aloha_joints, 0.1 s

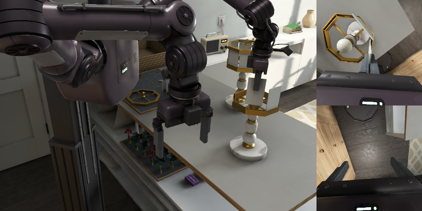R joints 159 54 -143 125 -78 33 -169, 384 -278 1161, 0 0 -100, 69 72 0, 110. L joints -51 146 42 92 -66 31 -36, 533 254 1088, -1 0 -100, 6 -100 0, 2. Torso joints 806. Base. Camera 519 -871 1594, -27 83 -48, 95 31 -1
[-0.889, 2.540, 0.736, 1.612, -1.147, 0.533, -0.623, 0.02, 2.780, 0.950, -2.500, 2.189, -1.359, 0.574, -2.955, 1.00, 0.806, 0.000, 0.000, 0.000]

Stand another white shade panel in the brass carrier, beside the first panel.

[-0.951, 2.548, 0.797, 1.562, -1.178, 0.504, -0.641, 0.00, 2.781, 0.949, -2.500, 2.189, -1.359, 0.575, -2.955, 1.00, 0.805, 0.000, 0.000, 0.000]
